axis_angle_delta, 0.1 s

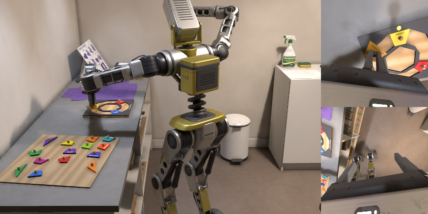R 394 -249 355, 0 0 -100, 0 -100 0, 110. L 506 340 77, 4 2 -100, 42 -91 0, 11. Base. Camera -1405 1116 794, 78 -51 -35, -56 -83 -3

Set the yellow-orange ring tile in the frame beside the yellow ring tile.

right position: 0.0 0.0 0.0
left position: 5.2 -3.9 0.0; rotation: 0.02 -0.07 1.00 9.5; gripper: 0.0
base: 0.0 0.0 0.0
